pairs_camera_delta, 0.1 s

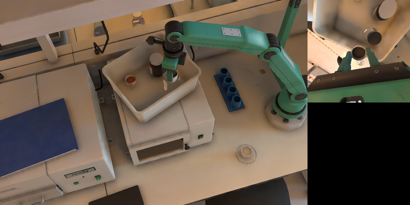R 65 -108 1296, 1 51 86, 27 -83 49, 44. Camera 1478, -8 -51 -86

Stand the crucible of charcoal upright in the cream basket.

position x=-41 y=+26 z=+34 rotation rx=-0.3 ry=-0.6 rz=+0.0 grip=-4
